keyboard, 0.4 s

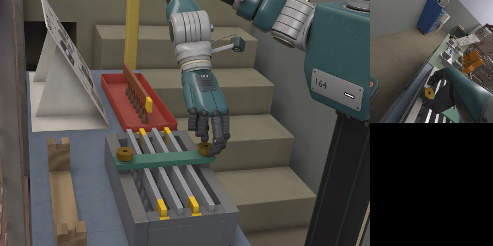R 87 421 810, 1 100 0, 38 -1 -93, 34, tips 19 23 124, 25 69 125, 8 76 126, -10 42 58, -22 41 53. Base. Camera 549, 4 43 90, 100 -10 0

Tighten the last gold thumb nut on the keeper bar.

> a8 f9 w3 k1 q48 j2 z23 thumb 0 -4 0 index 0 4 1 middle 0 2 0 ring 0 1 3 little -1 1 3
